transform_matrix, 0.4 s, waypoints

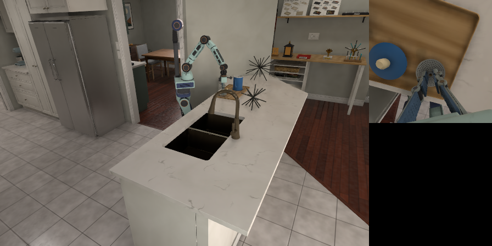R 404 -219 961, 0 1 -100, -9 -100 -1, 17. Base. Camera -213 -2646 1852, 6 89 -45, 99 -9 -5
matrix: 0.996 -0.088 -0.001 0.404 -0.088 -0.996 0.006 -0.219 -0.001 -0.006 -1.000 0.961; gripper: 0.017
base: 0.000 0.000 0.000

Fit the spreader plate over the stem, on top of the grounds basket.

matrix: 0.996 -0.087 -0.001 0.428 -0.087 -0.996 0.006 -0.202 -0.002 -0.006 -1.000 1.067; gripper: 0.000
